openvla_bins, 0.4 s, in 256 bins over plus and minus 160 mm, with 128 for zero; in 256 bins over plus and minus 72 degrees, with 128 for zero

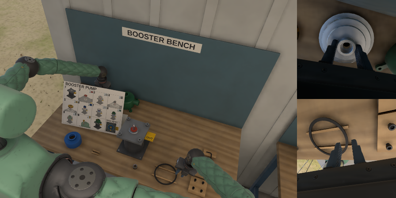R 176 418 1288, -28 62 73, 90 44 -4, 24. L -343 -42 1772, -4 71 70, 94 27 -22, 42. Base. Camera 1997, 4 -71 -70

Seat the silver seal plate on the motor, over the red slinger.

128 128 128 128 128 128 57 129 112 111 128 128 128 74 128 128 128
